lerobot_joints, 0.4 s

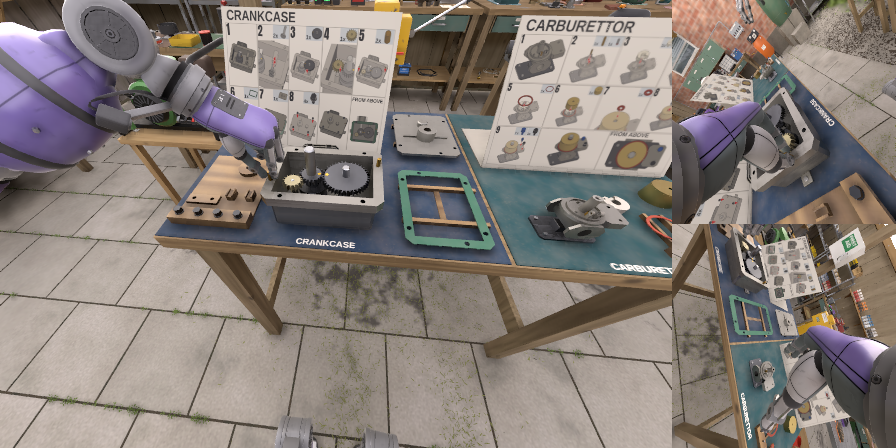R joints 80 137 -31 129 -47 46 137, 348 -385 242, 27 -32 -91, 76 65 0, 96, tips 15 -12 123, 21 106 124, 4 106 125, -13 107 122. L joints 98 60 -50 109 104 -75 -47, 494 172 100, 21 -4 -98, -4 100 -5, 0, tips 15 -36 125, 16 -56 127, 6 -44 67, -10 -40 60. Torso joints 341. Base. Camera 186 10 352, 63 8 -77, 13 -99 0
{"right_j1.pos": 80.3, "right_j2.pos": 137.3, "right_j3.pos": -31.4, "right_j4.pos": 129.0, "right_j5.pos": -47.4, "right_j6.pos": 46.4, "right_j7.pos": 137.4, "right_grip.pos": 100, "right_thumb_x.pos": 15.0, "right_thumb_y.pos": -12.1, "right_thumb_z.pos": 123.1, "right_index_x.pos": 21.1, "right_index_y.pos": 105.7, "right_index_z.pos": 124.2, "right_middle_x.pos": 4.0, "right_middle_y.pos": 106.3, "right_middle_z.pos": 125.3, "right_ring_x.pos": -12.5, "right_ring_y.pos": 106.7, "right_ring_z.pos": 121.6, "left_j1.pos": 98.1, "left_j2.pos": 59.8, "left_j3.pos": -50.1, "left_j4.pos": 108.9, "left_j5.pos": 104.0, "left_j6.pos": -74.7, "left_j7.pos": -46.8, "left_grip.pos": 0, "left_thumb_x.pos": 15.3, "left_thumb_y.pos": -36.4, "left_thumb_z.pos": 124.8, "left_index_x.pos": 16.0, "left_index_y.pos": -56.3, "left_index_z.pos": 126.8, "left_middle_x.pos": 6.4, "left_middle_y.pos": -43.8, "left_middle_z.pos": 66.7, "left_ring_x.pos": -10.1, "left_ring_y.pos": -39.8, "left_ring_z.pos": 59.8, "t1.pos": 341.0, "forward.pos": 0.0, "left.pos": 0.0, "turn_left.pos": 0.0}

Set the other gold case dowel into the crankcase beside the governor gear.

{"right_j1.pos": 80.3, "right_j2.pos": 137.3, "right_j3.pos": -31.4, "right_j4.pos": 129.0, "right_j5.pos": -47.4, "right_j6.pos": 46.4, "right_j7.pos": 137.4, "right_grip.pos": 100, "right_thumb_x.pos": 14.9, "right_thumb_y.pos": -12.0, "right_thumb_z.pos": 123.1, "right_index_x.pos": 21.1, "right_index_y.pos": 105.6, "right_index_z.pos": 124.2, "right_middle_x.pos": 3.9, "right_middle_y.pos": 106.3, "right_middle_z.pos": 125.3, "right_ring_x.pos": -12.6, "right_ring_y.pos": 106.7, "right_ring_z.pos": 121.6, "left_j1.pos": 98.1, "left_j2.pos": 59.7, "left_j3.pos": -50.1, "left_j4.pos": 108.9, "left_j5.pos": 104.0, "left_j6.pos": -74.6, "left_j7.pos": -46.9, "left_grip.pos": 10, "left_thumb_x.pos": 15.1, "left_thumb_y.pos": -26.7, "left_thumb_z.pos": 123.9, "left_index_x.pos": 14.4, "left_index_y.pos": -67.8, "left_index_z.pos": 124.4, "left_middle_x.pos": 6.4, "left_middle_y.pos": -43.8, "left_middle_z.pos": 69.7, "left_ring_x.pos": -10.1, "left_ring_y.pos": -39.8, "left_ring_z.pos": 61.8, "t1.pos": 341.0, "forward.pos": 0.0, "left.pos": 0.0, "turn_left.pos": 0.0}
